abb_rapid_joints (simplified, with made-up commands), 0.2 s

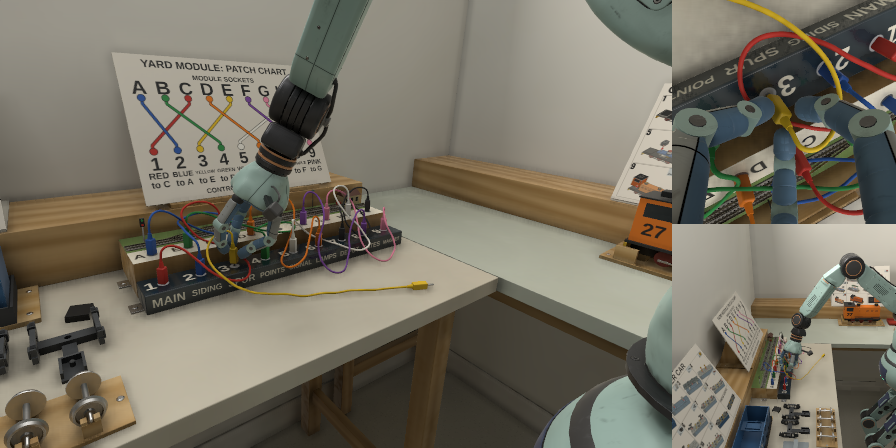R joints -4 35 102 49 24 -85, 549 123 71, 27 34 -90, 64 63 43, 19, tips 0 -17 147, 15 9 147, -15 9 147. Torso joints 271. Base. Camera -39 349 326, 76 -56 -33, -58 -81 4
MoveAbsJ [-4.2,35.4,102.3,49.5,24.4,-85.1], v10, fine, tool0;
g_MoveTo 19.2;
Set_thumb [0.0,-17.0,146.7];
Set_index [15.2,9.2,146.8];
Set_middle [-15.4,9.5,146.6];
Set_torso [271.1];
Set_base [0.0,0.0,0.0];

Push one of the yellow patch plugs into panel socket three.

MoveAbsJ [-7.0,36.0,96.7,23.4,29.1,-58.5], v600, fine, tool0;
g_MoveTo 18.5;
Set_thumb [0.0,-16.4,146.6];
Set_index [14.9,8.8,146.8];
Set_middle [-15.3,8.3,146.6];
Set_base [0.1,0.0,0.0];
